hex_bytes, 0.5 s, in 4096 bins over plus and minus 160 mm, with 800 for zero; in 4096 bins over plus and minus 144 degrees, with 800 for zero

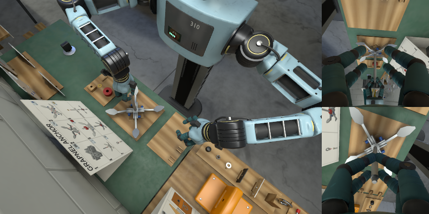R -131 638 327, 0 100 -1, 41 1 91, 0, tips 19 -4 129, 19 5 130, -19 11 131, -19 -14 131. L 112 606 157, -38 89 27, -58 0 -81, 30, tips 18 23 131, 19 -23 131, -19 -24 131, -19 23 131. Base. Camera 843, 3 92 38, 100 -3 0

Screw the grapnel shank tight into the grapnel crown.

7768D07FA801801B70FFF800800800800800800800800800800800800800800800800800800BBF800800800800800800800800800800800800800800800
